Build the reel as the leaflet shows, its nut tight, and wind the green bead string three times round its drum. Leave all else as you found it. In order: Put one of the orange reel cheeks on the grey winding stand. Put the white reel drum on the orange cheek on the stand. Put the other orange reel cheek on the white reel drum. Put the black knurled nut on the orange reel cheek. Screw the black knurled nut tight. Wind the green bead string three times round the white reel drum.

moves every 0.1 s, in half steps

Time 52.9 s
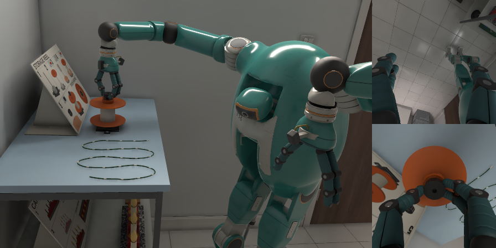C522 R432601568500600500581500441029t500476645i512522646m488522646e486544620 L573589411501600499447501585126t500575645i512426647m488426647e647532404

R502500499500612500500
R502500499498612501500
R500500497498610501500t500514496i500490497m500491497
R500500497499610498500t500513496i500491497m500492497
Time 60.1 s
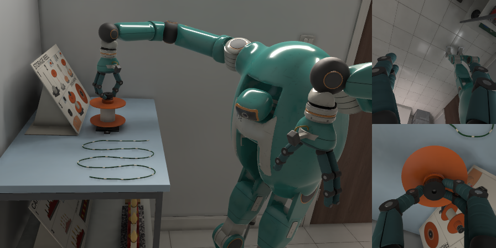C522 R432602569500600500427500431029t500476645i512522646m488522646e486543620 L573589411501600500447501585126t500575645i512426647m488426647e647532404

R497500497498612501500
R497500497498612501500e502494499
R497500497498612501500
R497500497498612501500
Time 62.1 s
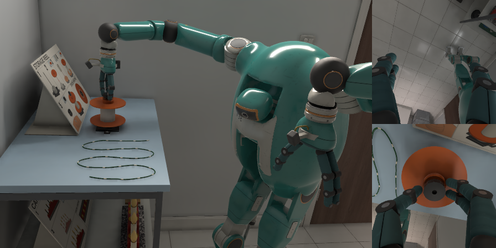C522 R432602568500600500446500584042t500470645i512529647m488529646e486542620 L573589411501600500447501585126t500575645i512426647m488426647e647532404

R500500500500388500500
R500500500500388500500e500498500
R500500500500388500500
R500500500501388502500
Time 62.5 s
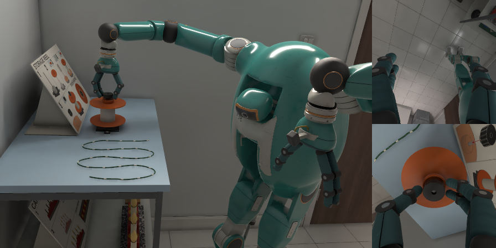C522 R432602568500600499401500517042t500470645i512529647m488529646e486543620 L573589411501600500447501585126t500575645i512426647m488426647e647532404

R500500500501388502500
R500500500502388499500
R500500500502388499500e500498497
R500500500500388500500
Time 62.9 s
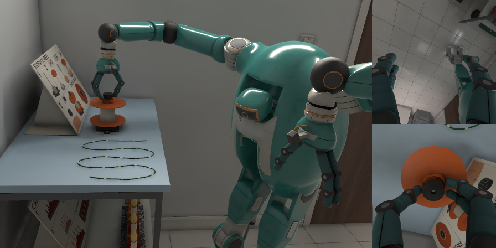C522 R432602568500600500415500447042t500470645i512529647m488529646e486543620 L573589411501600500447501585126t500575645i512426647m488426647e647532404

R500498500500388500500
R501504502502388499500
R497498500500388500500
R498498501500388500500
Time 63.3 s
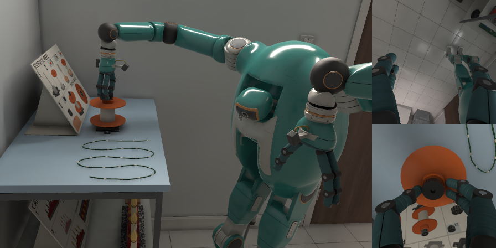C522 R432601568500600500482500402042t500470645i512529647m488529646e486544620 L573589411501600500447501585126t500575645i512426647m488426647e647532404

R500500500500388500500e501496502
R502500499500386500500
R500500500500386500500
R500500500500388500500
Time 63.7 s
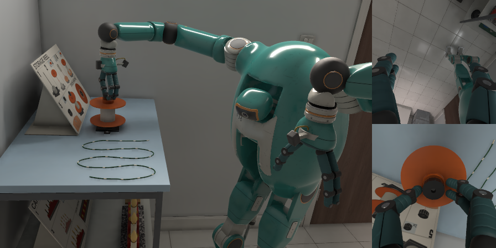C522 R432601568500600500569500428042t500470645i512529647m488529646e486544620 L573589411501600500447501585126t500575645i512426647m488426647e647532404

R500500500501388502500
R500500500501388502500
R500500500500388500500e500498500
R500500500500388500500t500504500i500496500m500496500
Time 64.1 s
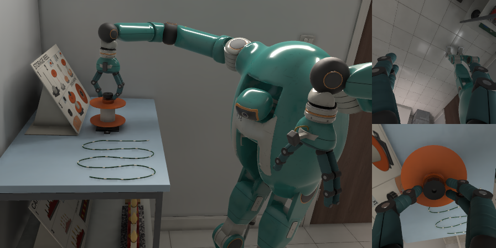C522 R432602568500600500600500503042t500470645i512529647m488529646e486545620 L573589411501600500447501585126t500575645i512426647m488426647e647532404

R500498500500388500500i500495500m500495500
R500500500500396500500t500504500i500495500
R500500500500434500500t500504500i500495500m500495500
Rt500504499i500497499m500498499
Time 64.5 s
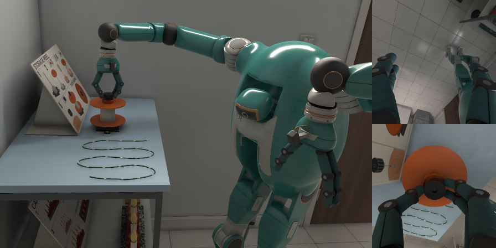C522 R432601568500600500581500559032t500475645i512525647m488524646e486545620 L573589411501600500447501585126t500575645i512426647m488426647e647532404

R500500500500496500500t500513496i500489497m500491498
Rt500520492i500484494m500485495
Rt500518493i500485495m500486496
R500500500500508500500i500485496
R500498500500546500500t500516494i500486496
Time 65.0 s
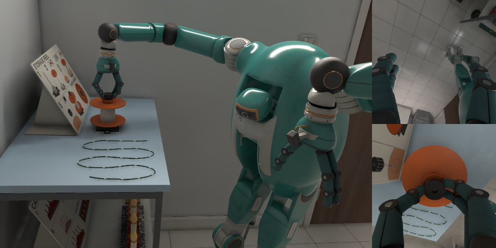C522 R432602568500600500582500558029t500477644i512523646m488522646e486545620 L573589411501600500447501585126t500575645i512426647m488426647e647532404

R500498500500588500500t500516495m500488497e500494500
R500500500500608500500t500515495i500487496
R500500500500612500500m500489497
R500500500500612500500t500515495i500488496
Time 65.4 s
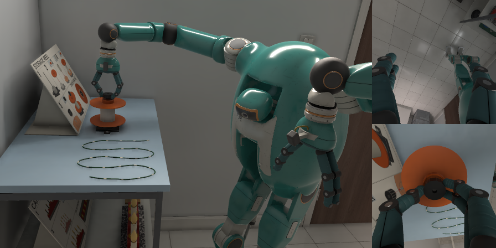C522 R432601568500600500600500499029t500477645i512523646m488522646e486545620 L573589411501600500447501585126t500575645i512426647m488426647e647532404

R502500499500612500500t500514496i500488497m500490497
R502500499500612500500t500515495e502492499
R502500499500610500500m500489497
R502500499500610500500m500490497
